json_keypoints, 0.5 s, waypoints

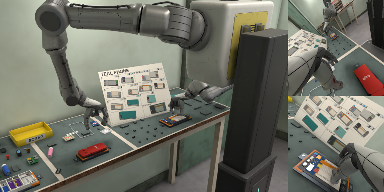R 417 -173 29, 2 12 -99, 100 3 2, 10, tips 17 32 122, 18 70 124, 7 47 80, -11 44 71. L 476 310 97, 0 0 -100, 3 100 0, 63, tips 12 -11 134, 25 -91 135, 6 -90 135, -11 -43 72. Base. Camera -518 901 697, 69 -62 -37, -66 -75 2
{"right": {"points": [414.9, -187.8, 147.8, 402.3, -173.5, 28.4, 432.0, -172.7, 29.1], "thumb": [16.7, 32.2, 122.2], "index": [17.9, 69.6, 124.2], "middle": [7.1, 46.7, 79.5], "ring": [-10.8, 43.6, 71.1]}, "left": {"points": [476.8, 310.6, 216.7, 477.8, 352.0, 96.6, 474.9, 268.8, 96.8], "thumb": [12.1, -11.1, 133.8], "index": [25.4, -90.9, 135.5], "middle": [6.4, -90.4, 135.1], "ring": [-10.6, -43.3, 71.6]}, "base": [0.0, 0.0, 0.000]}

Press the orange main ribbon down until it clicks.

{"right": {"points": [413.1, -211.2, 154.5, 381.7, -207.7, 37.6, 414.7, -208.7, 33.4], "thumb": [16.7, 29.5, 122.2], "index": [18.0, 71.3, 123.1], "middle": [7.0, 46.8, 79.9], "ring": [-10.8, 43.8, 70.9]}, "left": {"points": [476.9, 310.5, 216.7, 477.8, 352.2, 96.6, 474.9, 268.6, 96.7], "thumb": [11.9, -10.9, 133.8], "index": [25.5, -91.0, 135.5], "middle": [6.4, -90.5, 135.1], "ring": [-10.5, -43.3, 72.0]}, "base": [0.1, 0.0, 0.000]}
